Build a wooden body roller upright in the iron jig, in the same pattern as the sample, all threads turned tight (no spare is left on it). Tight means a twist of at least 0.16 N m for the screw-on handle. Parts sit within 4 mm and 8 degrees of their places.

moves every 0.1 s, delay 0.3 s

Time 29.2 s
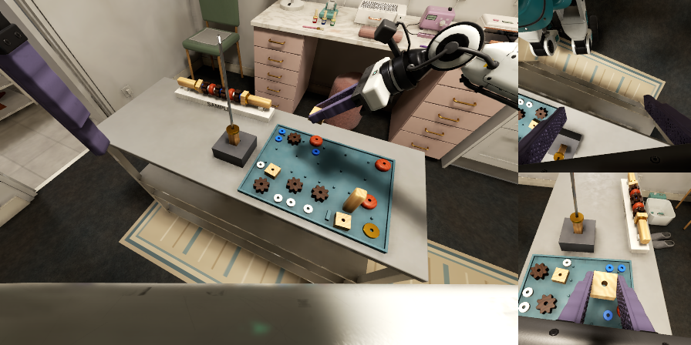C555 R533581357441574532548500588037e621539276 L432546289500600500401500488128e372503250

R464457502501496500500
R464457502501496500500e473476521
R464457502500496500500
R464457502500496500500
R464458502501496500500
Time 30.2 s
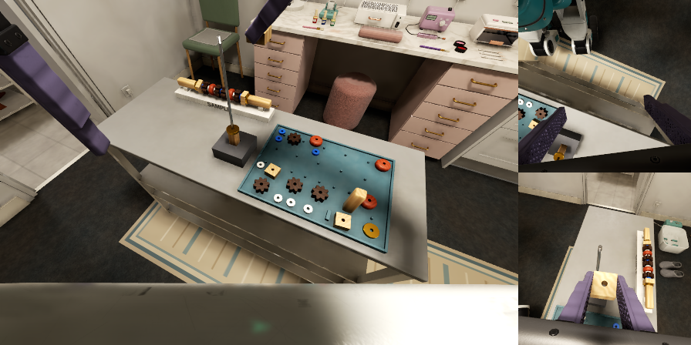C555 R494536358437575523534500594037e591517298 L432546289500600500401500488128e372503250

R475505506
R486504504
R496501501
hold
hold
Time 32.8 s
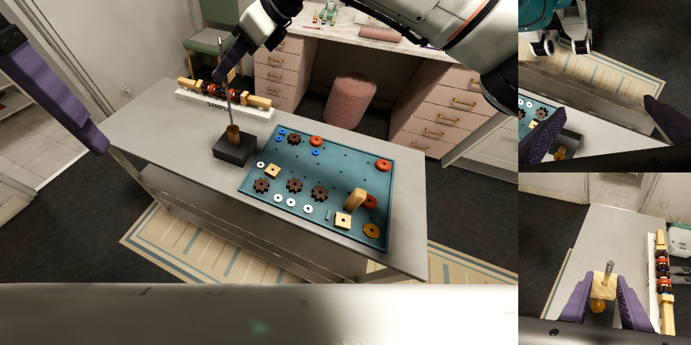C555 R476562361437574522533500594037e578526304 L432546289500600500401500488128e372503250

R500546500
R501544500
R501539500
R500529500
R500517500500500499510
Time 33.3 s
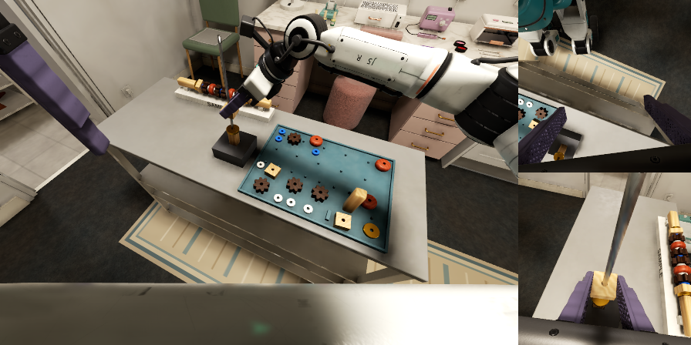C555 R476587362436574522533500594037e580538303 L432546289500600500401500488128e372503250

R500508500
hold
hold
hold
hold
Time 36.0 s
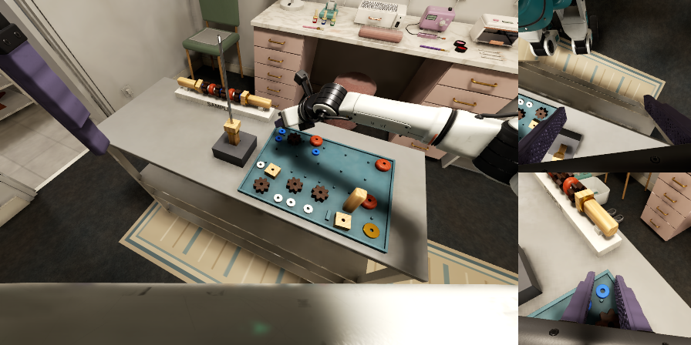C555 R518616385471574560590501543033e593552296 L432546289500600500401500488128e372503250

R501511501
R500513500
R500514500
R500513500
R500508500
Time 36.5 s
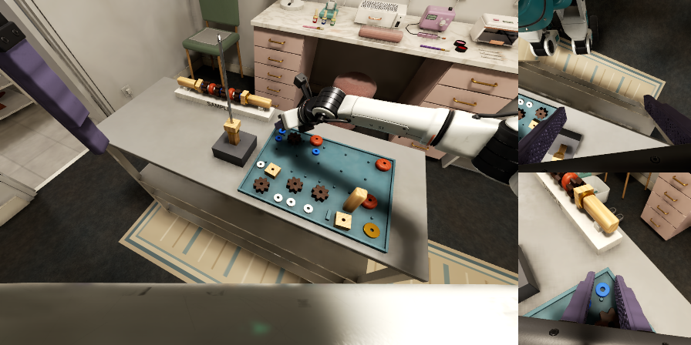C555 R518619385471574560590500543033e593552296 L432546289500600500401500488128e372502250

hold
hold
R500500500500500500467
hold
hold
hold
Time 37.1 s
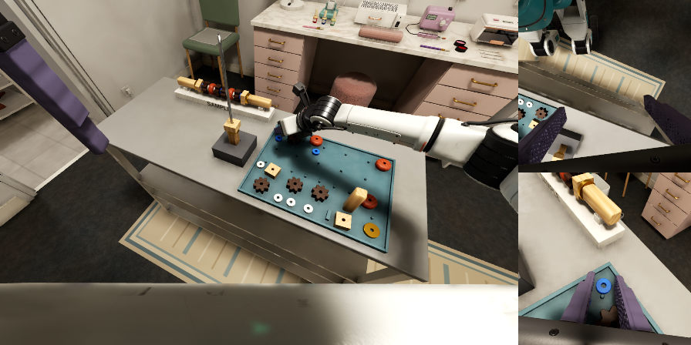C555 R518623385471574560590500543033e592554296 L432546289500600500401500488128e372502250

hold
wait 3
R500487500
R499472499500499500500
R495460497500496500500
R491454493500493500500
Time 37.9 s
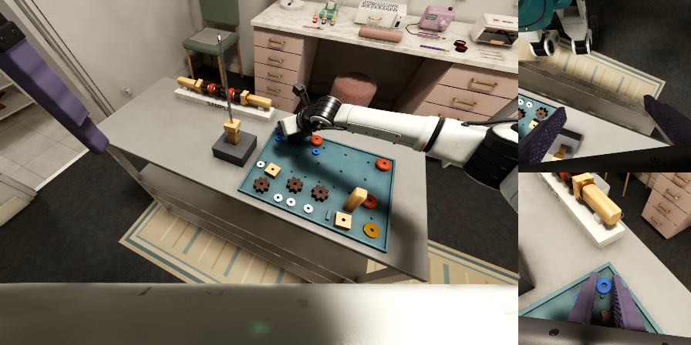C555 R518623385471575560590500543023e592554296 L432546289500600500401500488128e372502250

R487451490500489500500
R484451488500487500500e506473501
R483451488500487500500
R483451488499486500500
R483452487499486500500
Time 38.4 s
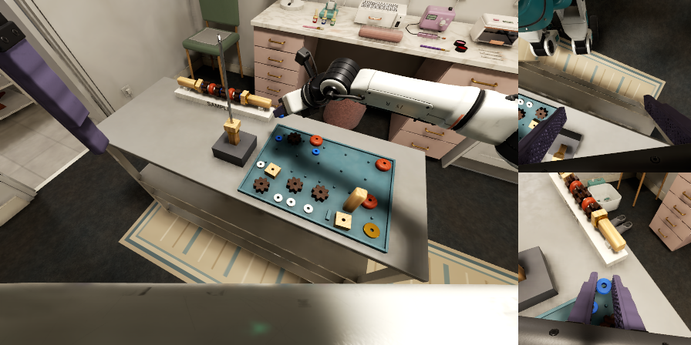C555 R514600381463574556584500554023e596545296 L432546289500600500401500488128e372503250

R483451487500486500500
R483451487500486500500
R484451487500487500500
R484452487500487500500
R484452487500487500500
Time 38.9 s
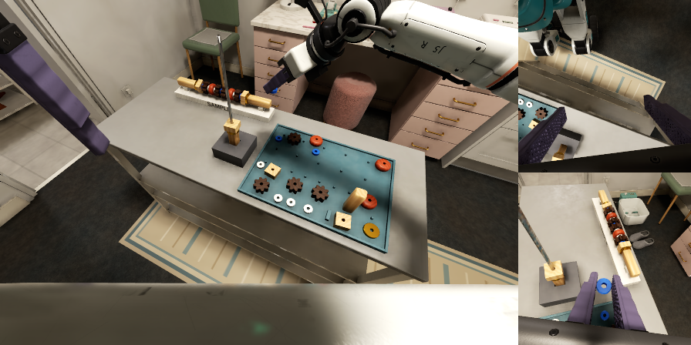C555 R505573374451574545567500574023e597533297 L432546289500600500401500488128e372503250

R484451487500487500500
R483452487500487500500
R479457488500487500500
R475465489500489500500
R471479491500493500500
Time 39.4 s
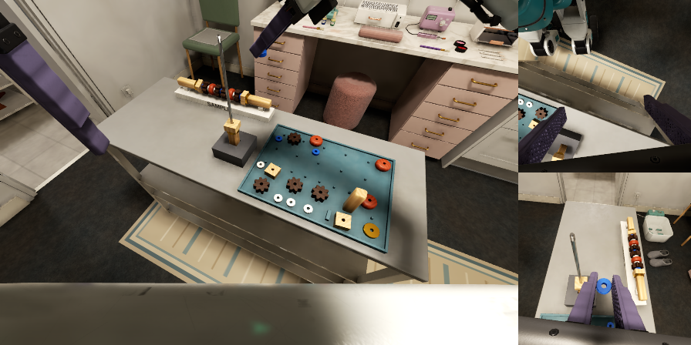C555 R496546367441574532547500588023e591523299 L432546289500600500401500488128e372503250

R469492494500496500500
R471501497
R476505498
R486504499
hold
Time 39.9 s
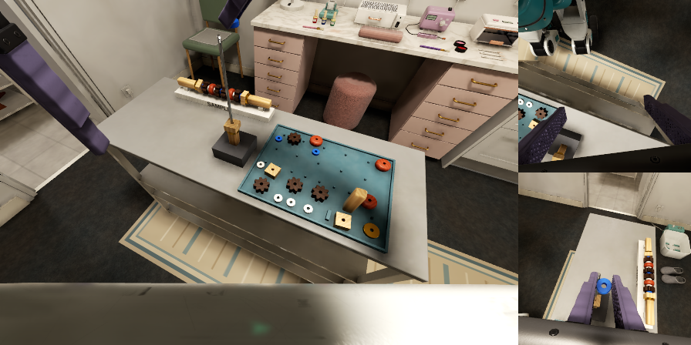C555 R481534362437575522533500594023e577515302 L432546289500600500401500488128e372503250

hold
hold
hold
R499501500
R499502499
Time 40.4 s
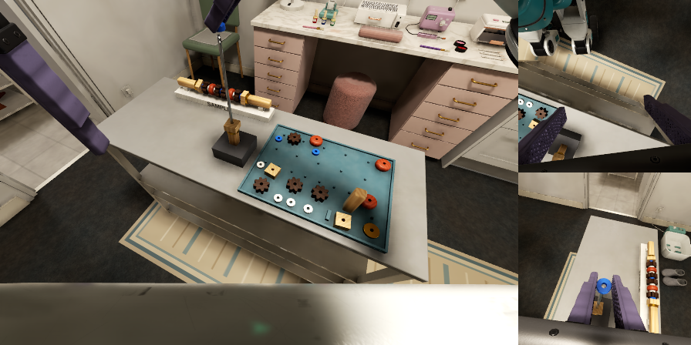C555 R476535361437574522533500594023e572515303 L432546289500600500401500488128e372503250

R499503500
R499504501
R499504501
R499504500
R500505500
R500505500
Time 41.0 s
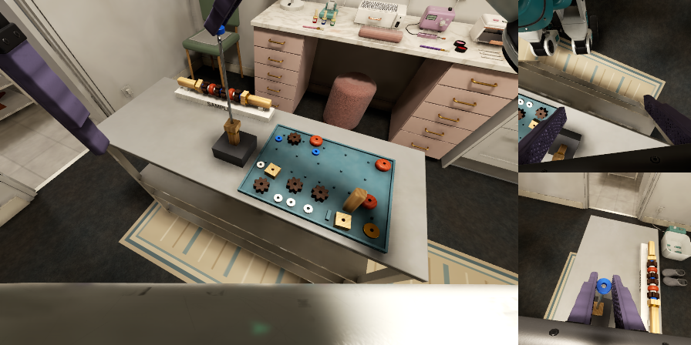C555 R476537361437574522533500594023e572516303 L432546289500600500401500488128e372503250

hold
R500501500
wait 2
R500512500
R500526500
R500537500
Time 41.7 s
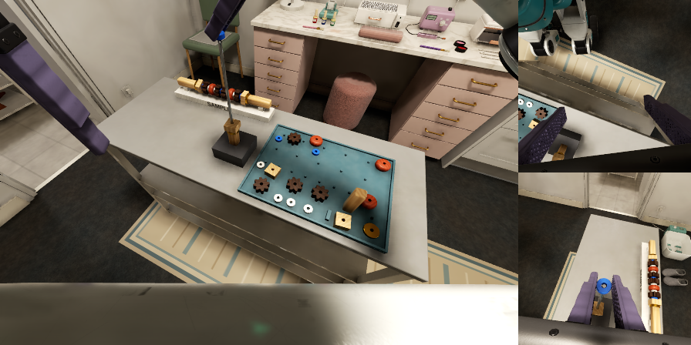C555 R476539361437574522533500594023e573517303 L432546289500600500401500488128e372503250

R500541500
R500543500
R500544500
R500544500e507519499
R500544500
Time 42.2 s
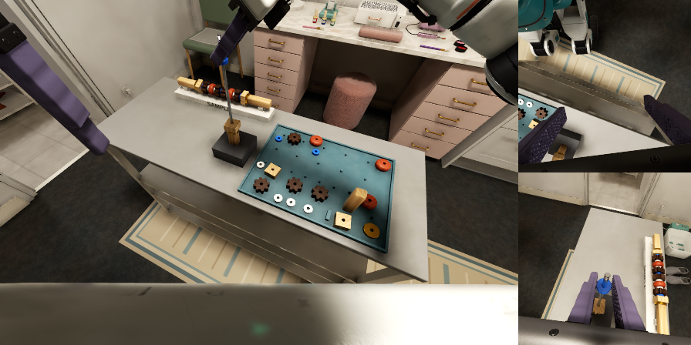C555 R476553361437574522533500594023e576524304 L432546289500600500401500488128e372503250

R500544500
R500543500
R501540500
R501535500
R500525500
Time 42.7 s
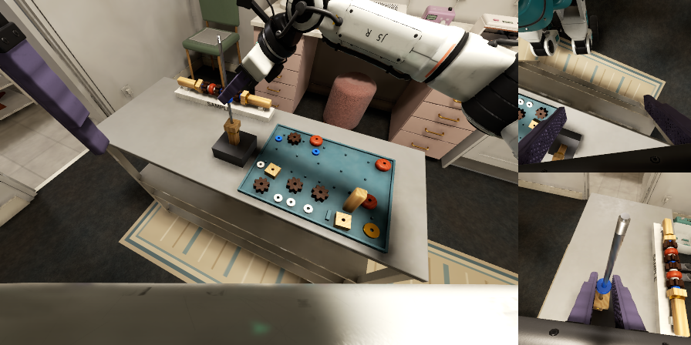C555 R475577361437574522533500594023e579536303 L432546289500600500401500488128e372503250

R500516500500500500511
R500507500
hold
hold
hold
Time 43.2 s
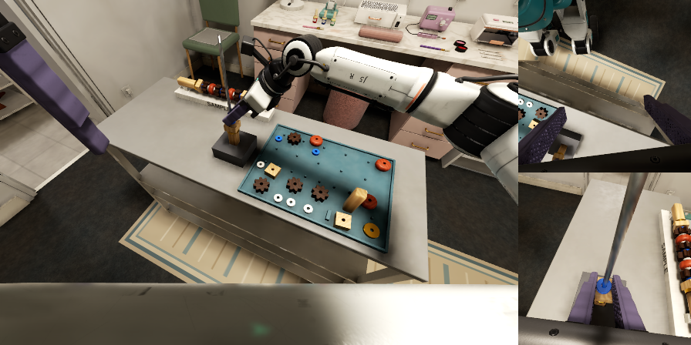C555 R475593361437574522533500594023e579544303 L432546289500600500401500488128e372503250

hold
R512499495
R524498491500500500520
R533499487
R536501483
R536509477499499500500
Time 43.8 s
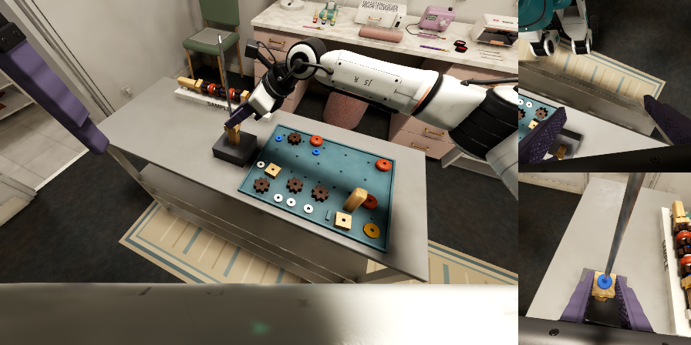C555 R479593360437574523533500594034e582544302 L432546289500600500401500488128e373503250

R535517472
R533523468
R532523467500498500500
R532524467
R533524468e530501470
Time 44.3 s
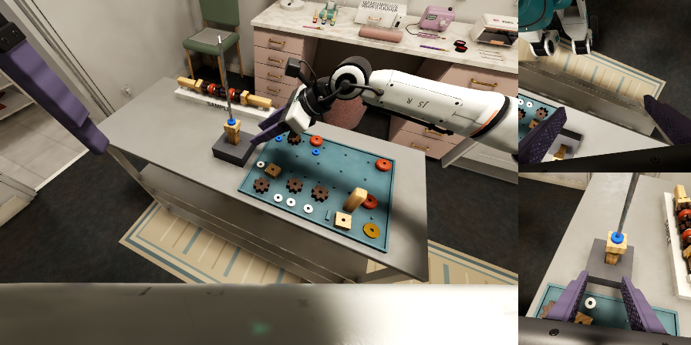C555 R498598349437574522533500594054e601546293 L432546289500600500401500488128e372503250

R532524468499499500500e528499469
R530522470e524502469
R524518475
R517513482500499500500
R509507491
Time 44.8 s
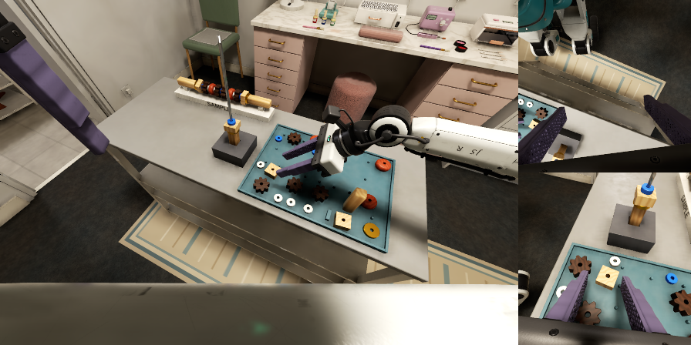C555 R516611331436574521531500595054e619548277 L432546289500600500401500488128e372503250

R503503497
hold
R500500500
R500500500
R500503501
R500508501
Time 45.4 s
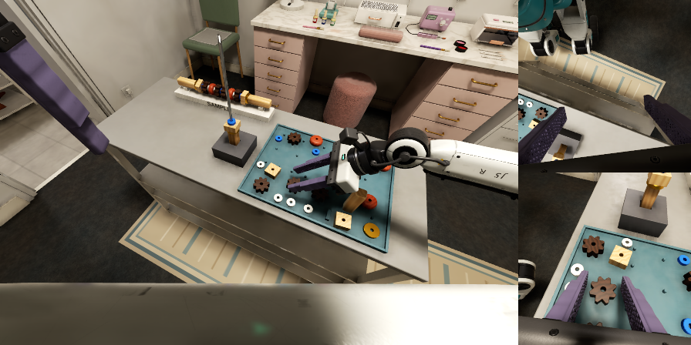C555 R523616325436574521530500595054e625549268 L432546289500600500401500488128e372502250

R500511500
R501512500
R501512500
R500512500
R500507500
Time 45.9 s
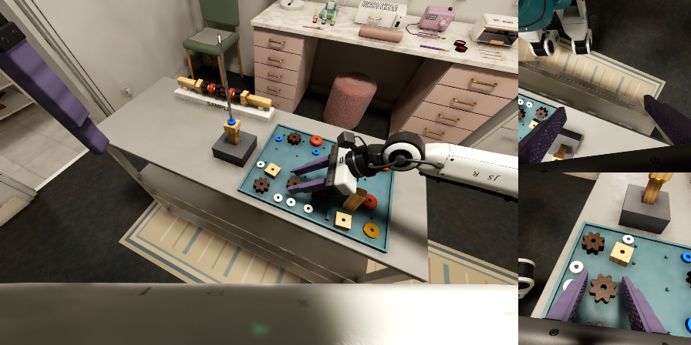C555 R523619325436574520530500595054e625550268 L432546289500600500401500488128e372502250

R500502500
hold
R500500500500500499460
R500500500500500499460
R500500500500500500460
R500500500
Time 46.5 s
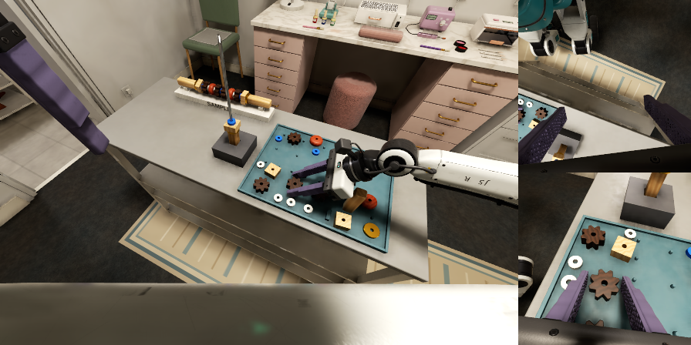C555 R523623325436574521530500595054e624552268 L432546289500600500401500488128e372503250

R500500500500500500490
R500500500500500500490
R500500500500499500490
hold
hold
hold
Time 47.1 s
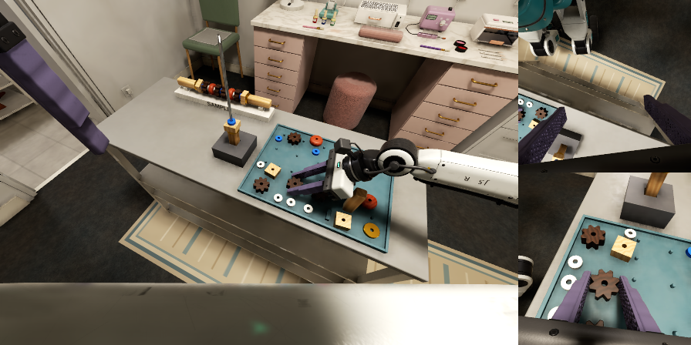C555 R523623325436574521530500595046e624552268 L432546289500600500401500488128e372502250

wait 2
R500486500
R499471501
R494459506
R488453511
R483450514499501500500e492483518
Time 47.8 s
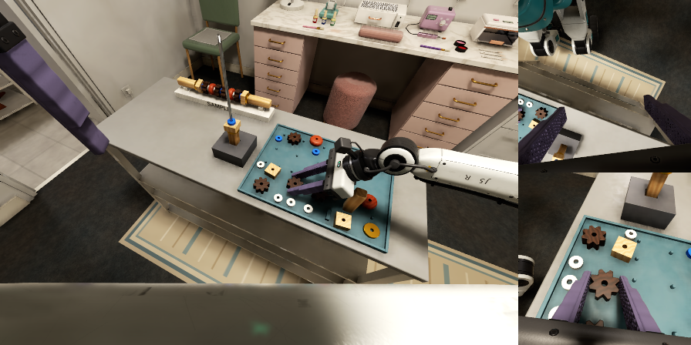C555 R523621325436574520530500596045e624551268 L432546289500600500401500488128e372502249

R481451516e488482522
R480451518
R480451518
R481452517501501501500
R480452517
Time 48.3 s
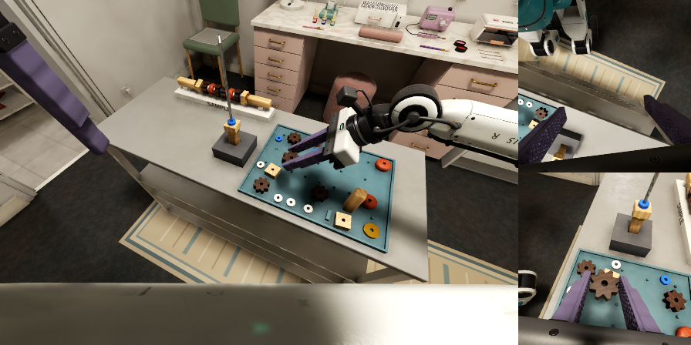C555 R516596331437575520531500595045e621543275 L432546289500600500401500488128e372503250

R480451518
R480451518
R481452517500501500500e475474519
R481452517e474472517
R480452517
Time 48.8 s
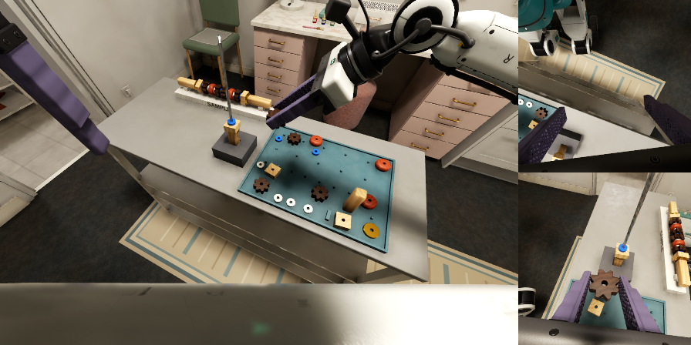C555 R505570340436574521531500595045e611534287 L432546289500600500401500488128e372503250

R480452518
R477458519501501500500
R474465520
R471479520
R471492519
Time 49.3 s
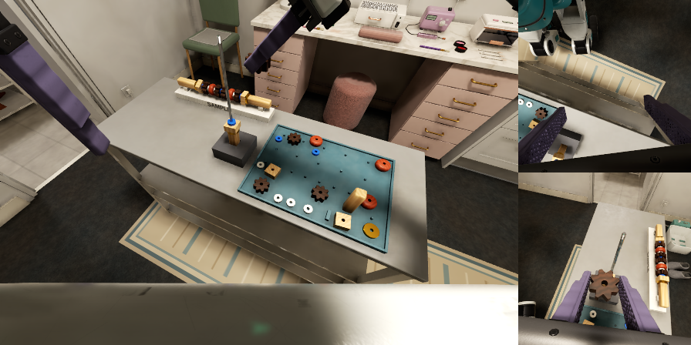C555 R493541350436574521532500595045e592518298 L432546289500600500401500488128e372503250

R474502518
R479505514
R487504508
hold
hold
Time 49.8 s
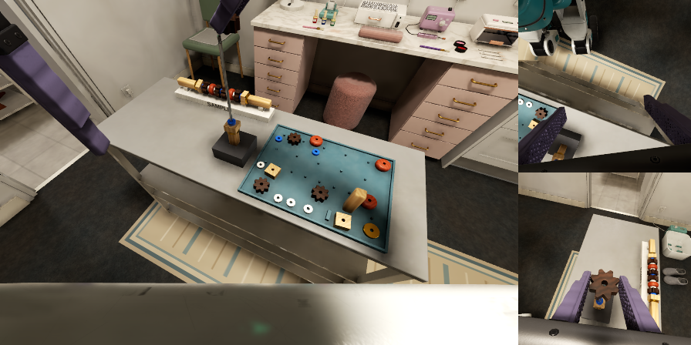C555 R480534359437575522532500595045e576513302 L432546289500600500401500488128e372503250

hold
R500501500
hold
R500503500
R500504500
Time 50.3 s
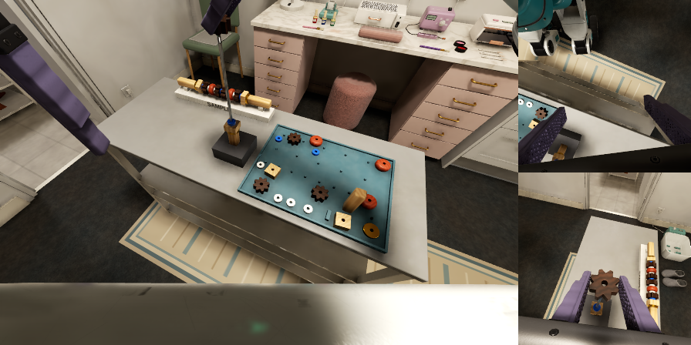C555 R476535361437574522533500594045e573514302 L432546289500600500401500488128e372503250

R499504501
R499504501
R499505500
R500505500
hold
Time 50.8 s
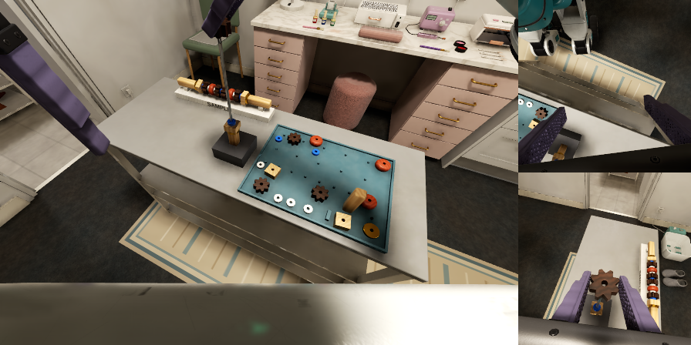C555 R476536361437574522533500594045e573514303 L432546289500600500401500488128e372503250

R500501500
hold
hold
R500512500
R500525500
R500535500
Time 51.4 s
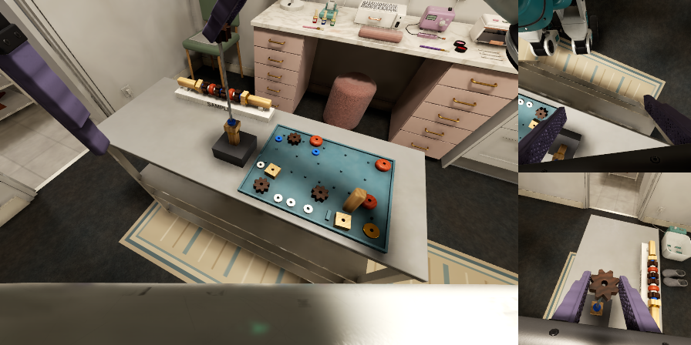C555 R476538361437574522533500594045e573516303 L432546289500600500401500488128e372503250

R500540500
R500542500
R500542500
R500542500
R500542500
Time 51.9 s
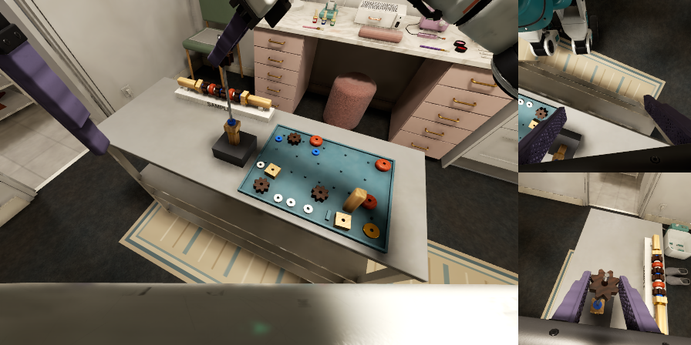C555 R476552361437574522533500594045e577523303 L432546289500600500401500488128e372503250

R500543500
R500542500
R501538500
R501533500
R500523500
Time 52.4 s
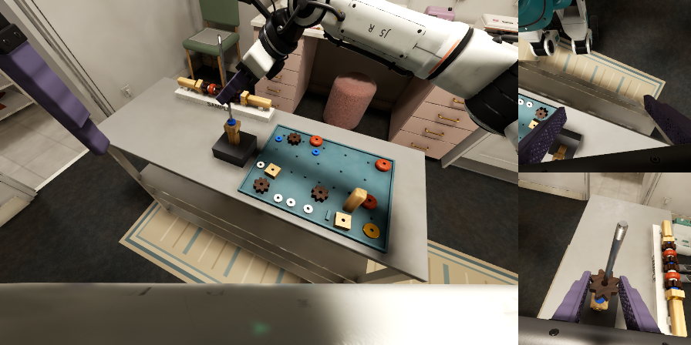C555 R476575361437574522533500595045e579535303 L432546289500600500401500488128e372503250

R500514500500500500510
R500507500
hold
hold
hold
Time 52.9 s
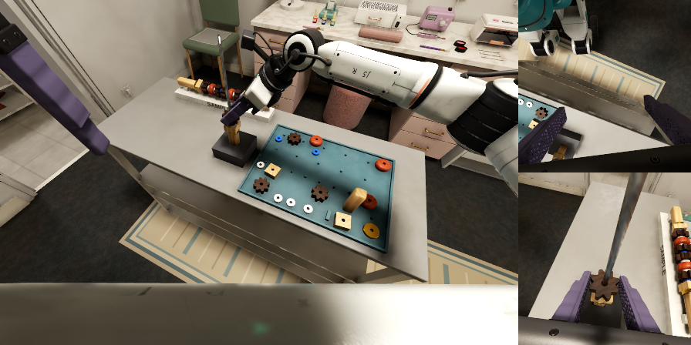C555 R476591361437574522533500595045e580543303 L432546289500600500401500488128e372503250

hold
R512498496e511495498
R525498491500500500477
R533498486500499500500
R535501482499496500500
R530505478499490500500
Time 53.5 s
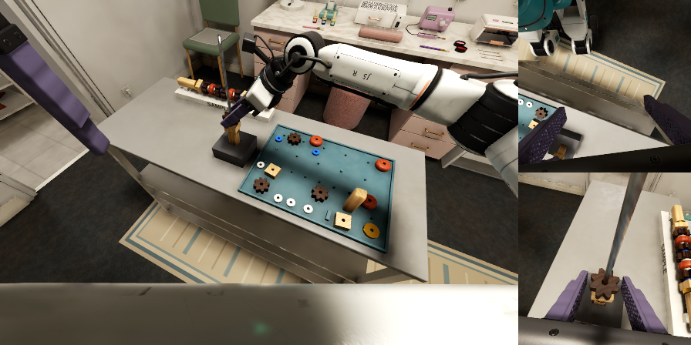C555 R478591361437574522533500595055e582542302 L432546289500600500401500488128e372503249

R524510475499484500500
R519512474499482500500
R518512474500482500500
R518512474500482500500
R518513474500482500500
